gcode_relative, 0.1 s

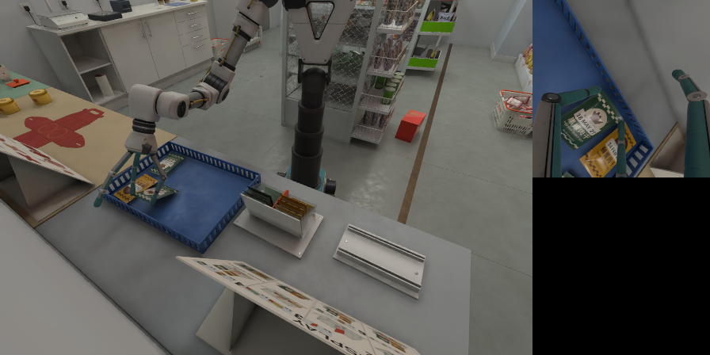R 680 -449 76, 53 -12 -84, 20 -94 27, 126, tips 0 -50 200, 95 55 195, -42 25 201. Base. Camera 1067 83 617, -71 -21 -68, -26 97 -3

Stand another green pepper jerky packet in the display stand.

G91 G1 X-10.6 Y1.4 Z12.2 A-1.5 B-6.3 C-0.6 S110.7
